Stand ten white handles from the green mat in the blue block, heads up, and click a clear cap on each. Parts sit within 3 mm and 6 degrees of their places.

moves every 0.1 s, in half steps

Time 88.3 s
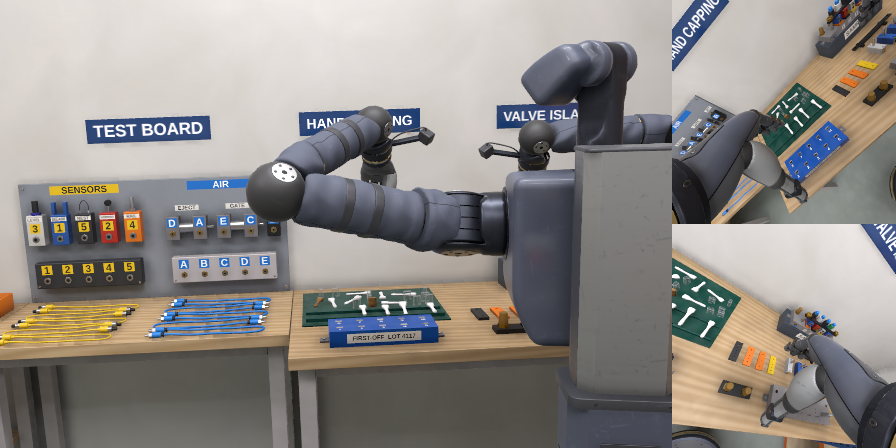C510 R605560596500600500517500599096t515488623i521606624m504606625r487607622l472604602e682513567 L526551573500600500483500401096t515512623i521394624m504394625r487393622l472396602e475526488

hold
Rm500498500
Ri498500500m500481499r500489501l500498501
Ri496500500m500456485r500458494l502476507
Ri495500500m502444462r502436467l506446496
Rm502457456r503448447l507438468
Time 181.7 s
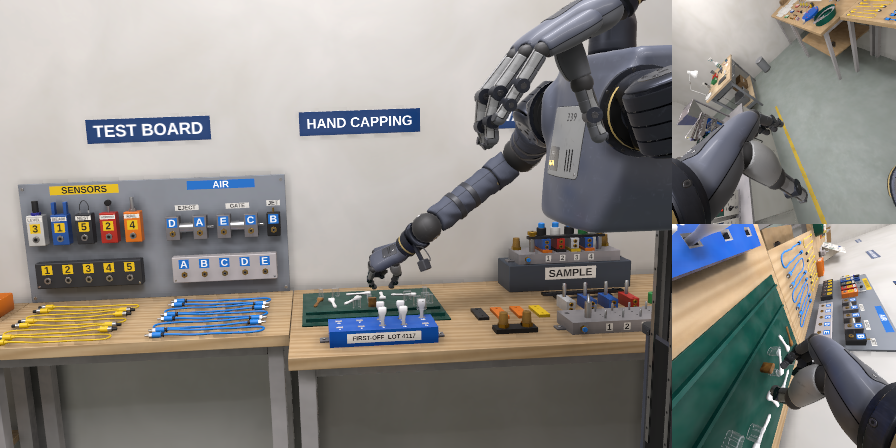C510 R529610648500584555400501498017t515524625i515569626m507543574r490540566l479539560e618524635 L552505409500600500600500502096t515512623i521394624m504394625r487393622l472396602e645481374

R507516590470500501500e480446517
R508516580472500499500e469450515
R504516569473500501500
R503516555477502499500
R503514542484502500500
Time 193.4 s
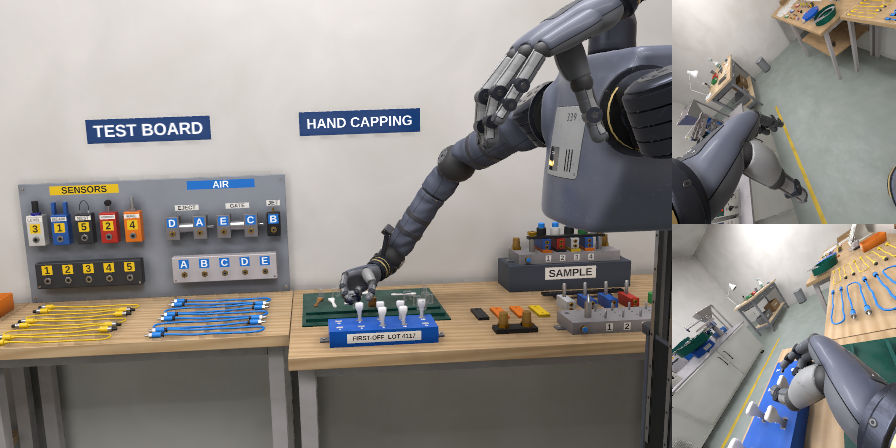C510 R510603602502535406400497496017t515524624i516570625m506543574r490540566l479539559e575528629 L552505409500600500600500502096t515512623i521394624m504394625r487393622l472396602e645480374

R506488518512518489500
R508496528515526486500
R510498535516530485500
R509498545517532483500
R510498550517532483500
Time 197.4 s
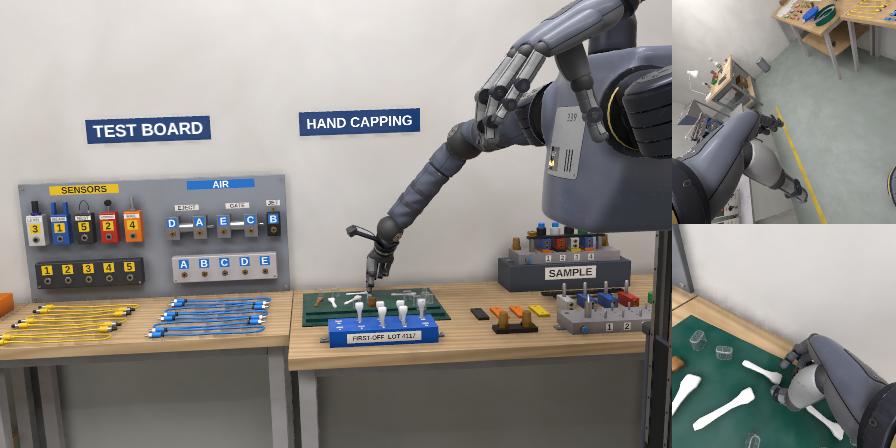C510 R521621682479598500500500600017t515524624i516570625m506544574r490540566l478539560e582515635 L552505409500600500600500502096t515512623i521394624m504394625r487393622l472396602e645480374

R500518500
R500510500
R500504500
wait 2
Rt499503500i499497500
Rt500504500i500496500
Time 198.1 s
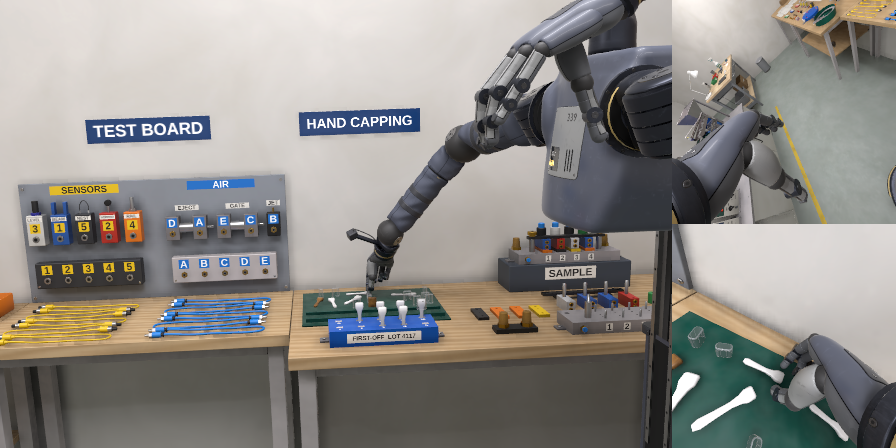C510 R521622682479598500500500600017t515524624i515569625m506544574r490540566l478539560e581517634 L552505409500600500600500502096t515512623i521394624m504394625r487393622l472396602e645480374

Ri500496500
Rt500504500i500495500
Rt500504500i500496500
Ri500496500
R500502500t499504500i500495500
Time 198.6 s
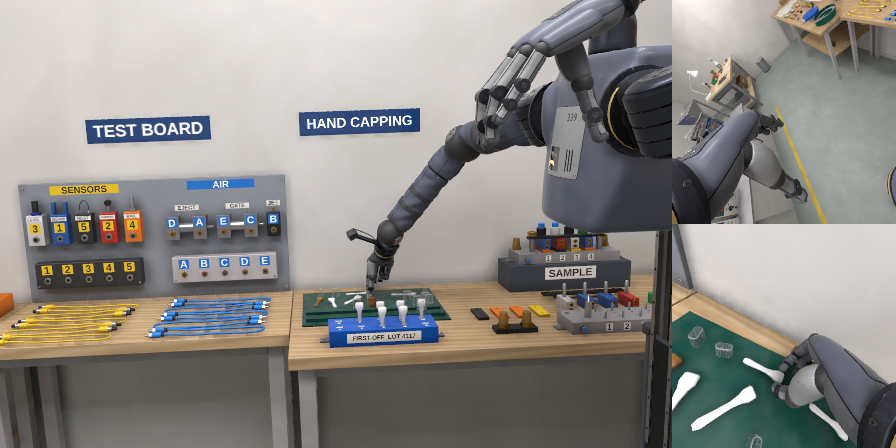C510 R521622682479598500500500600009t516529624i515563625m506544574r490540566l478539560e581516634 L552505409500600500600500502096t515512623i521394624m504394625r487393622l472396602e645480374

Rt499504500
Ri501495500
Rt500503499i501496499
Rt500507497i501492497m500500498r500501498l501501498
Rt501511496i502489495m500500497r500500497
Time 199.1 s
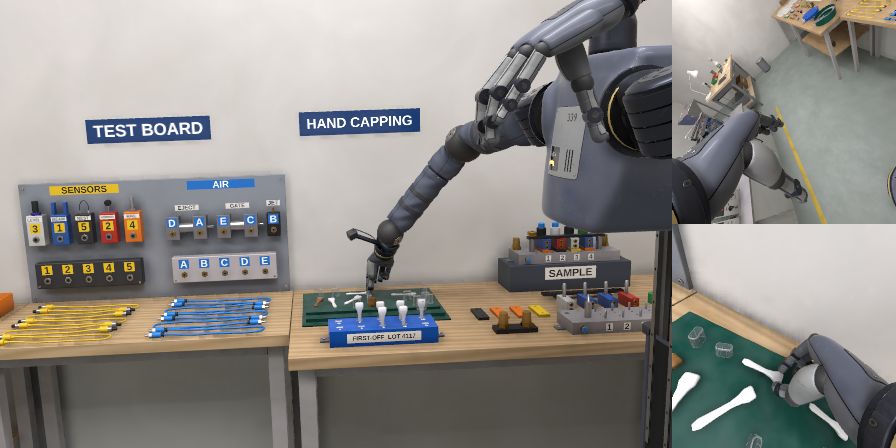C510 R521622682479598500500500600006t515530624i516560626m506544574r490540566l478539559e581517634 L552505409500600500600500502096t515512623i521394624m504394625r487393622l472396602e645480374

R500500500t501512497i502490497m500500497l501501497
R500486500i501491497m500500497r500500497l501500497
R500472500501500498500t501512497m500500497r500500497
R497470492507494492500t500507498i500493498m500500497r500500497l500500498
R493476481513486488500t500504499i500496499m500500497r500500497l500500498
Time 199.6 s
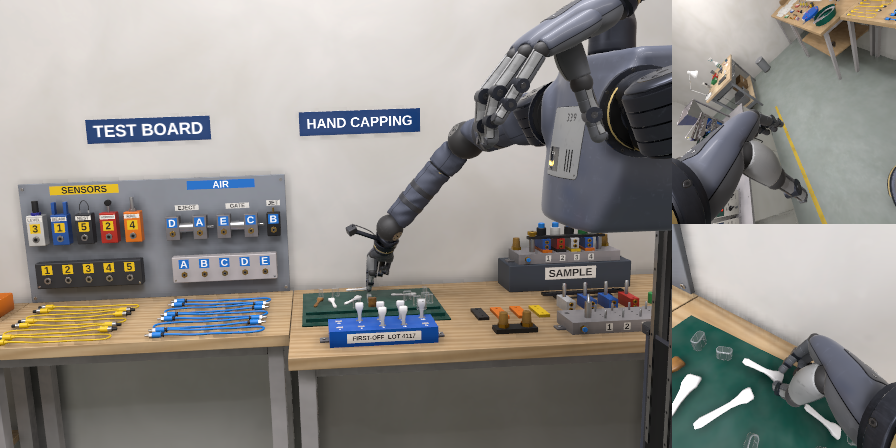C510 R521618681481598501498498600005t515531624i516560625m506544569r490540561l479540555e583514635 L552505409500600500600500502096t515512623i521394624m504394625r487393622l472396602e645480374

R489480470517482483500m500500497l500501498
R486482464521478481500i501496499r500501499
R484482457524476478500t501505499m500500499r500502499
R484484452522476477500
R484484444522476477500i501495499
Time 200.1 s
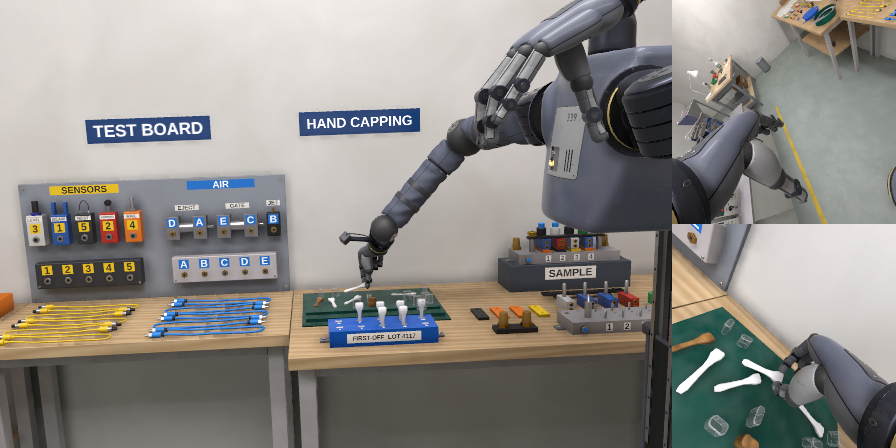C510 R518613672497598518477482596006t515531624i516561625m506544566r490542559l479541553e582513635 L552505409500600500600500502096t515512623i521394624m504394625r487393622l472396602e645480374

R483484440522476477500i500495499e475498492
R481484436523476480500e469498490
R479484435523476480500
R482486432522478477500i501495498
R480486428522478477500
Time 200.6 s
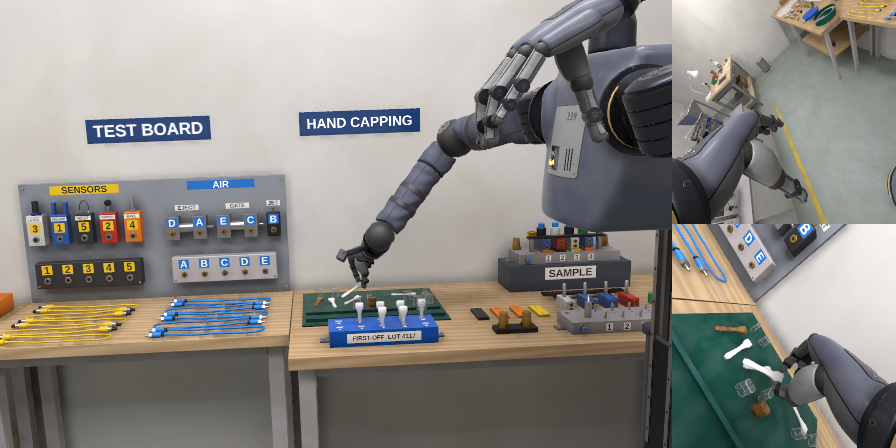C510 R514609656510592539452470583006t515531624i515561626m506544566r490542559l479541553e574513633 L552505409500600500600500502096t515512623i521394624m504394625r487393622l472396602e645480374

R480486425522476477500m500500501
R480486425522476477500l500500501
R480484425522476477500e450508473
R480486425522476477500e449508470
R479484424523476480500e449508467
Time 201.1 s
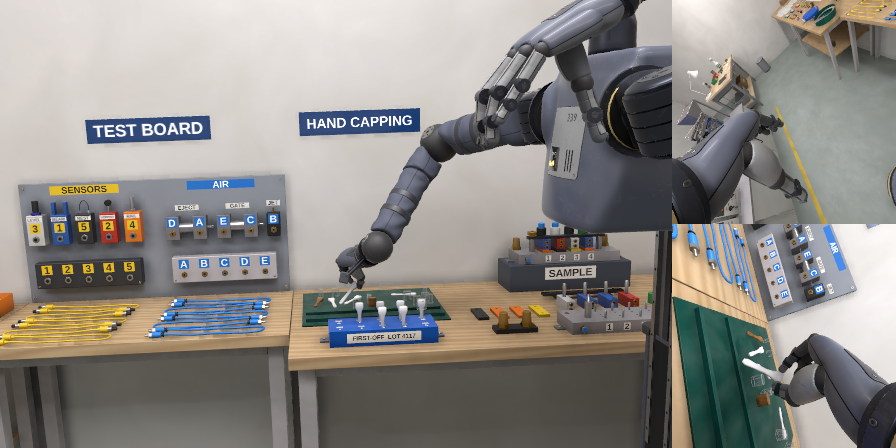C510 R509604637517578560429467563006t515531624i516560625m506544567r490542559l478541554e563516626 L552505409500600500600500502096t515512623i521394624m504394625r487393622l472396602e645480374

R480486425523478480500e452512464
R480486428522478477500e450510460
R483490428522478477500e450508457
R483490430522476477500e453508457
R484490433522476477500e457506458
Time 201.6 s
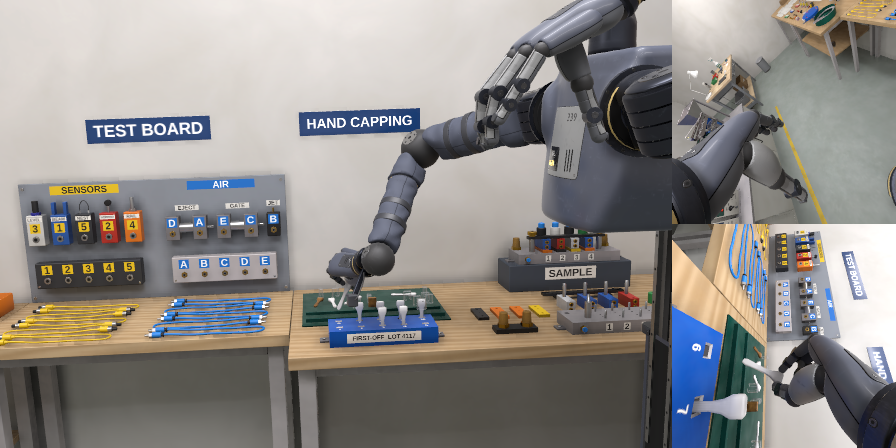C510 R504600618516560578412473539006t515531624i516560625m506544567r490542559l478541554e550518616 L552505409500600500600500502096t515512623i521394624m504394625r487393622l472396602e645480374

R482490438521476479500e463512457
R486494440523476480500e475520465
R489496446524476478500e479518469
R491496452522478477500e475510465
R491498458522478477500e479508469
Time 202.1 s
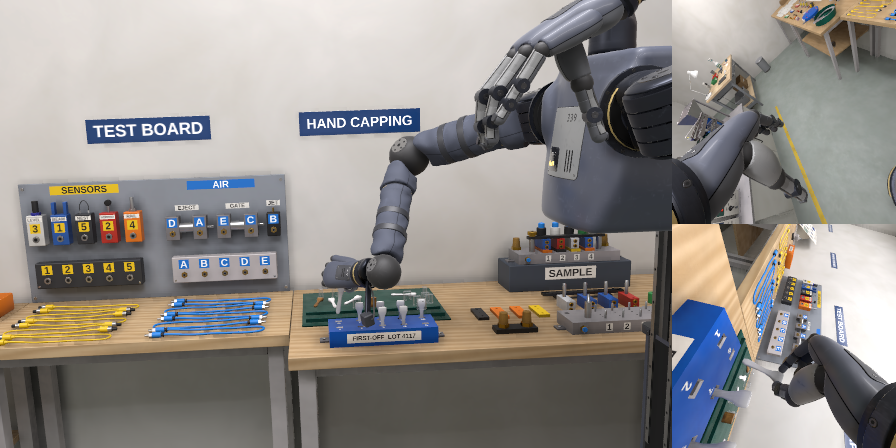C510 R500597603507540591402486514006t515531624i516560625m506544567r490542559l478541554e542521606 L552505409500600500600500502096t515512623i521394624m504394625r487393622l472396602e645480374

R492500464521478479500e491516479
R494502471518478482500e501520490
R497504479516482485500e502520494
R499510489509490492500e502518494
R500514497
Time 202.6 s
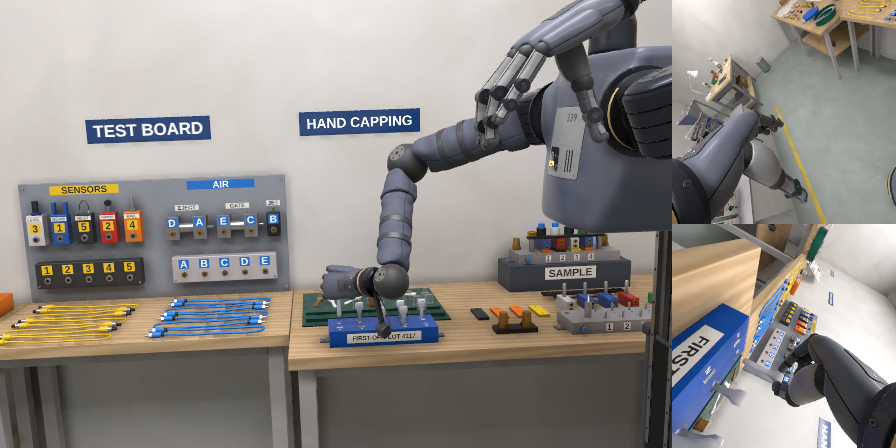C510 R498598596497525597400500497006t515531624i516560625m506544567r490542559l478541554e541526602 L552505409500600500600500502096t515512623i521394624m504394625r487393622l472396602e645480374

R500510500500500500500
hold
hold
R500500500
hold
R498504499503502500500
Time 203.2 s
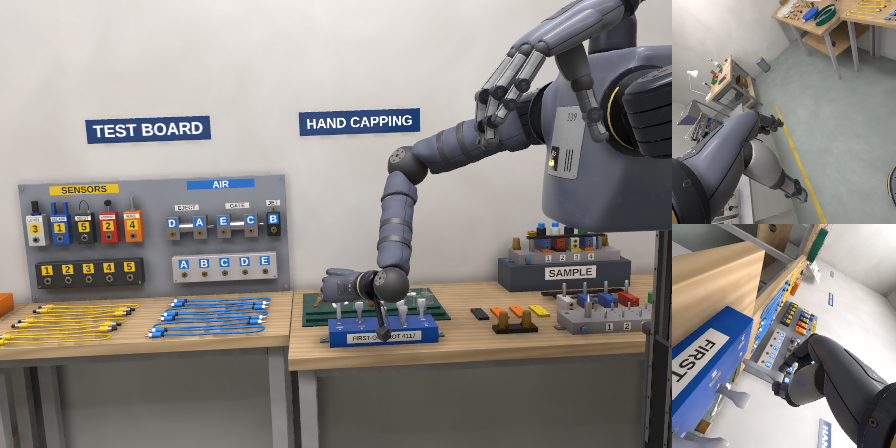C510 R498599596497524597400500497006t515531624i516560625m506544567r490542559l478541554e541527602 L552505409500600500600500502096t515512623i521394624m504394625r487393622l472396602e645480374

R498508499503504500500
R498510499i500496499r500500501
R500512500
R502512501
R502512501
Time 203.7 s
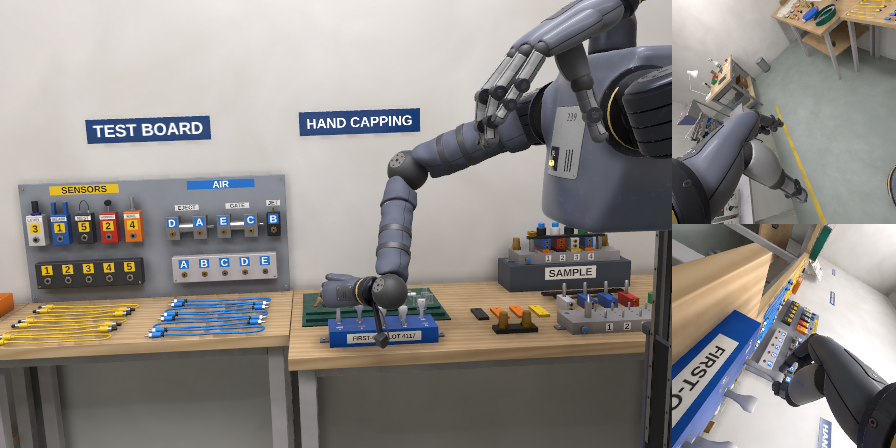C510 R498602596499523597400501499006t515531624i515561625m506544567r490542560l478541554e541529600 L552505409500600500600500502096t515512623i521394624m504394625r487393622l472396602e645480374

R500512500
R500512500
R500510500
R500512500
R501512498
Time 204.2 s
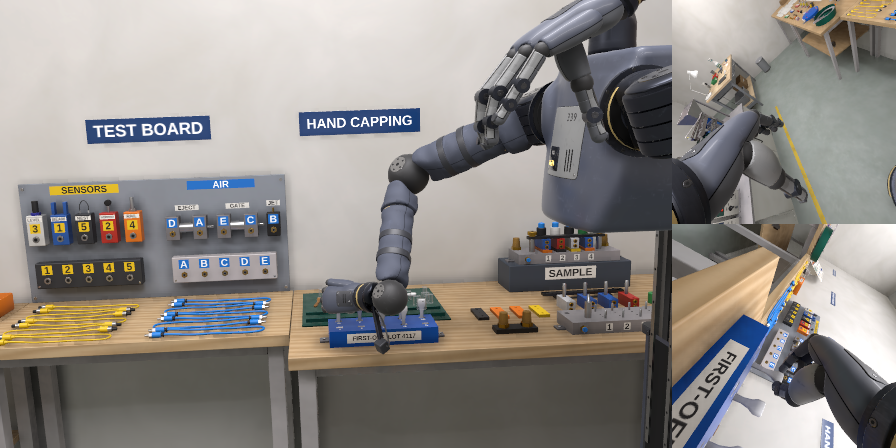C510 R498605596499523597400501498006t515531624i515561625m506544567r490542560l478541554e541531599 L552505409500600500600500502096t515512623i521394624m504394625r487393622l472396602e645480374

R500512500
R500510500
R500512500
R500510500
hold
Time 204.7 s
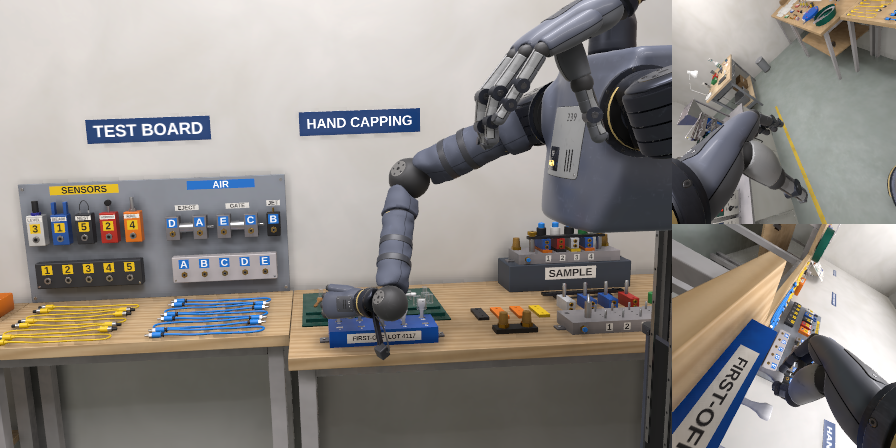C510 R498608596499523597400501499006t515531624i515561625m506544567r490542560l478541554e541534597 L552505409500600500600500502096t515512623i521394624m504394625r487393622l472396602e645480374

hold
Rt501504499i500497499
Rt500502500i500499500
Rt500499500i500501500
Rt500498500i500502500
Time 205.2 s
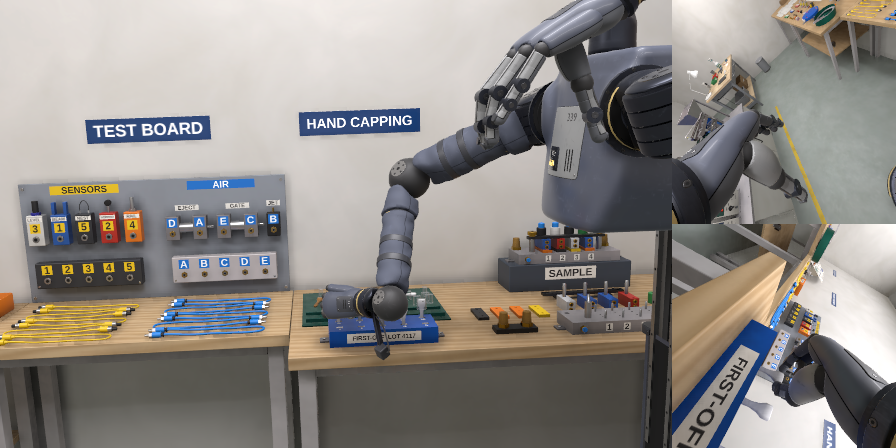C510 R498608596499523597400501498008t515530625i515562626m506544567r490542560l478541554e541534597 L552505409500600500600500502096t515512623i521394624m504394625r487393622l472396602e645480374

Rt500496500i500503500
Rt500495500i499504500
Rt500497500i499504500m500500502r500499502l500500501
Ri500503500m500499503r500498503l500499503
Ri500502500m500498504r500499505l501498503
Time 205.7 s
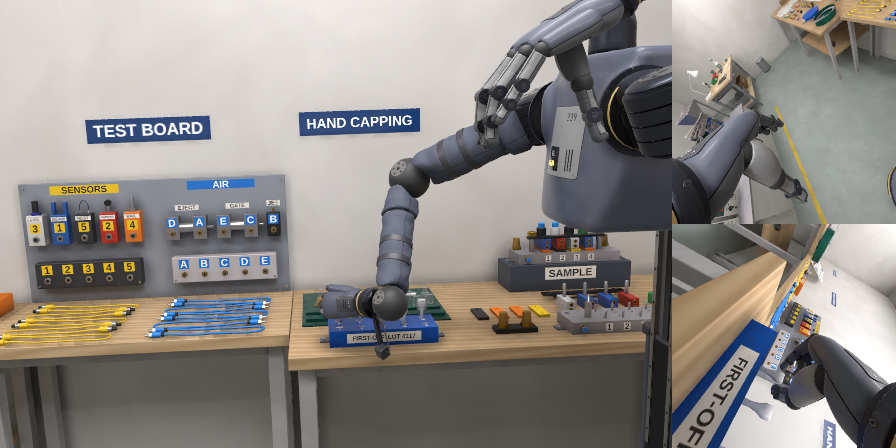C510 R498608596499523597400501498014t515526624i515567625m507543569r490540562l478540556e541534597 L552505409500600500600500502096t515512623i521394624m504394625r487393622l472396602e645480374

Rm500499504r500499503l501499503
Rm500500502r500500502
Rm500500502r500500502l500500502
R500498500m500501502
R500494500
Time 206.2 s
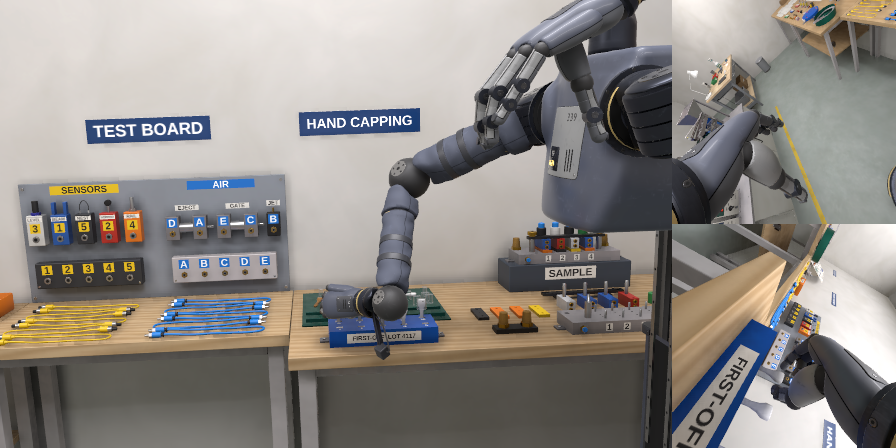C510 R498608596499523597400501498014t515526624i515568626m507543573r490540566l479539559e541533598 L552505409500600500600500502096t515512623i521394624m504394625r487393622l472396602e645480374

R500490500
R500480500
R502470501
R500464500e494474510
R500464500
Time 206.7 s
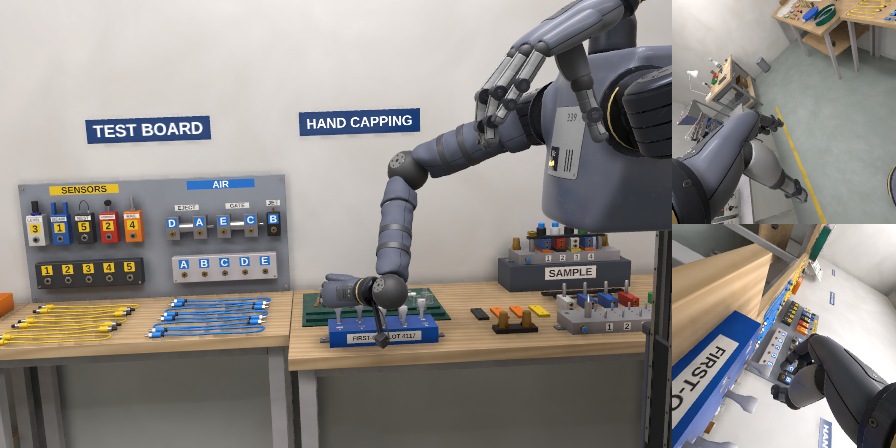C510 R498601596498523597400500498015t515526624i515568626m507543574r490540566l479539559e541529600 L552505409500600500600500502096t515512623i521394624m504394625r487393622l472396602e645480374

R500476500
hold
hold
hold
hold
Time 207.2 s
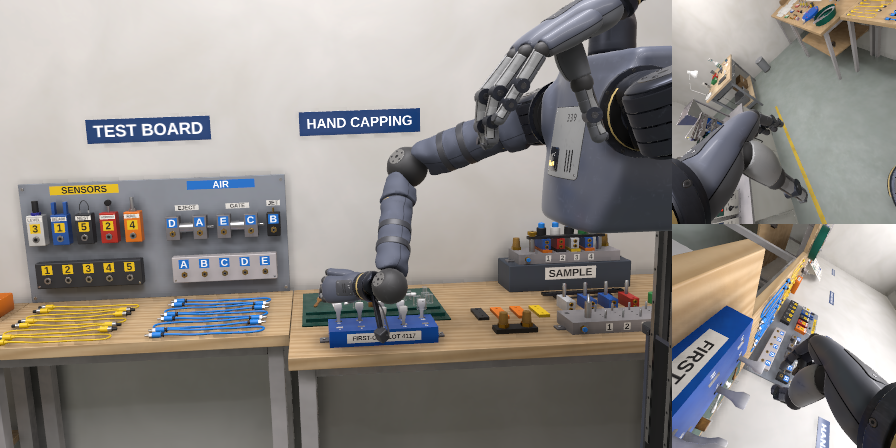C510 R498599596499523597400501498015t515526624i515568626m507543574r490540566l479539559e541527601 L552505409500600500600500502096t515512623i521394624m504394625r487393622l472396602e645480374

B503500500
B514500501
B529500503
B544500504
B553500505
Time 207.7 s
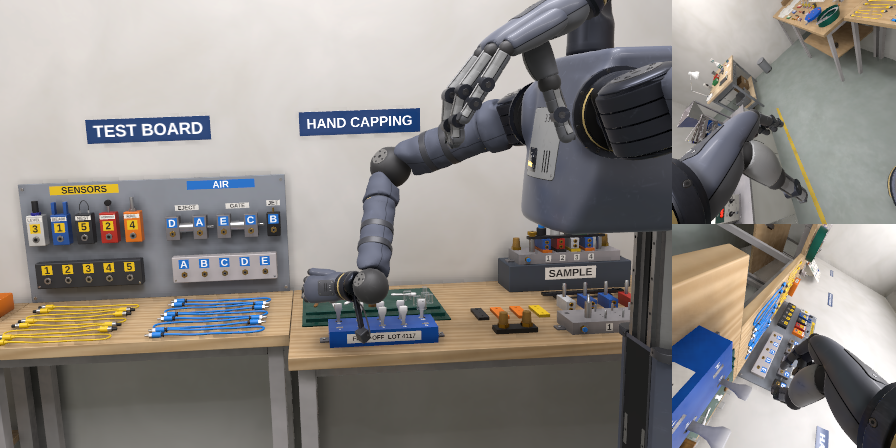C510 R484598595498523597400500498015t515526624i515568626m507543574r490540566l479539559e529527600 L540504408499600500600501502096t515512623i521394624m504394625r487393622l472396602e635480374

B556500505
B553500505
B544500504
R507496501502500501500 B530500503
R507496501 B514500502
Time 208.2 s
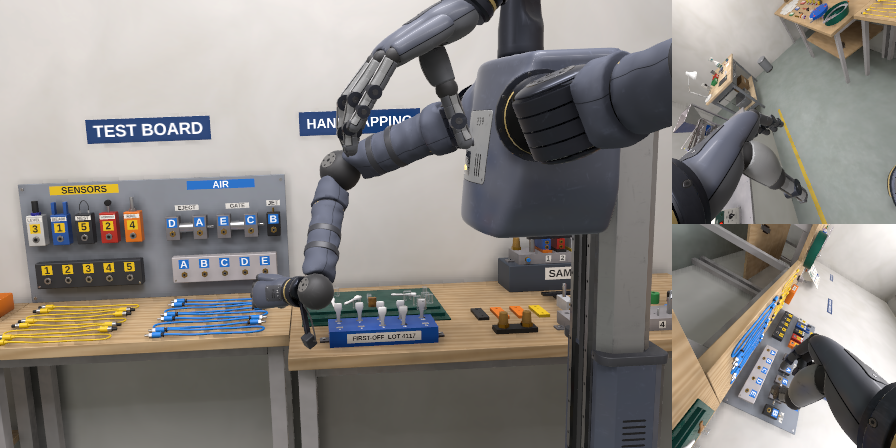C510 R458599593497523597400501497015t515526624i515568626m507543574r490540566l479539559e503527598 L516505406500600500600500504096t515512623i521394624m504394625r487393622l472396602e612480374

hold
hold
hold
hold
hold
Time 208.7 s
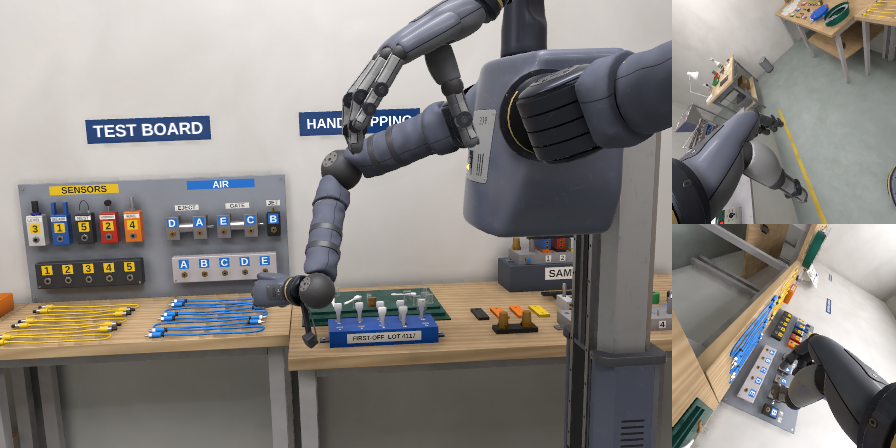C510 R459599592496523597400500496015t515526624i515568626m507543574r490540566l479539559e502528598 L518505406500600500600500504096t515512623i521394624m504394625r487393622l472396602e612480374

hold
hold
hold
hold
hold
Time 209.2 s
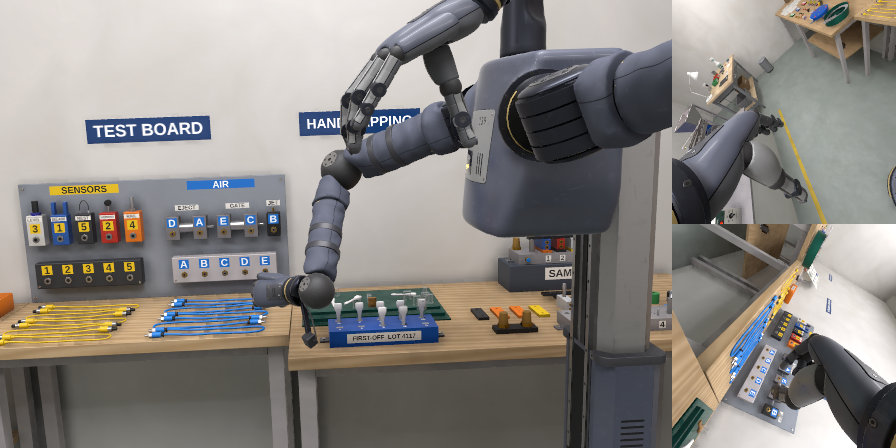C510 R460599593497523597400500496015t515526624i515568626m507543574r490540566l479539559e502528598 L518505406500600500600500504096t515512623i521394624m504394625r487393622l472396602e611480374

Re506508505
Re521524515
Re534536524
Re540542524
Re540540521
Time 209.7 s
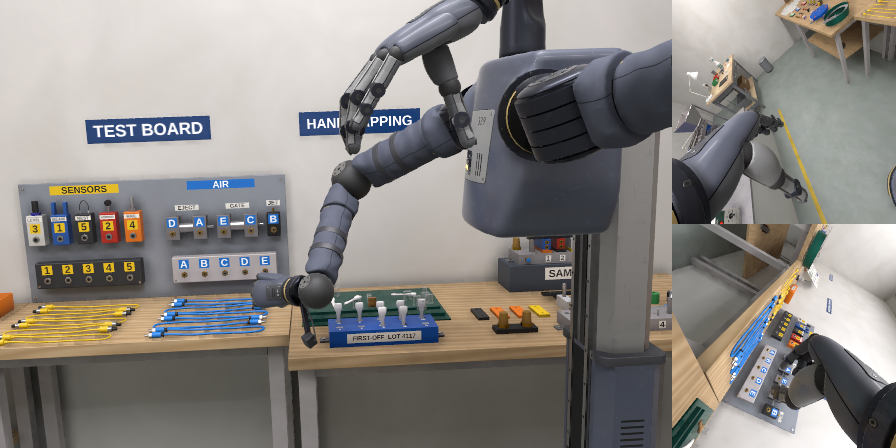C510 R459599593497523597400501497015t515526624i515568626m507543574r490540566l479539559e508534602 L518505406500600500600500504096t515512623i521394624m504394625r487393622l472396602e611480374

Re538538517
Re539540513
Re541540511
Re540540508
Re540540505
